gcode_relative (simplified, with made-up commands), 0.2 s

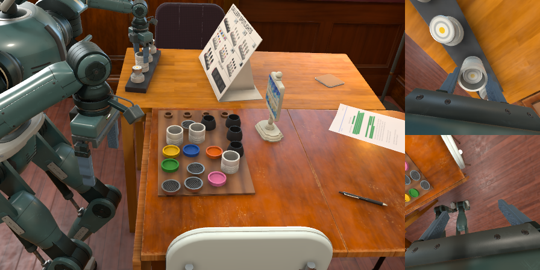R 399 -331 319, 1 0 -100, 0 -100 0, 110. L 159 612 89, 0 1 -100, 80 -60 -1, 54. Base. Camera 693 -912 838, -13 80 -58, 98 20 5

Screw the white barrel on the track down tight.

T2 G91 G1 X-0.2 Y-0.2 Z-0.2 A-0.1 B0.5 C-24.0 S52.5
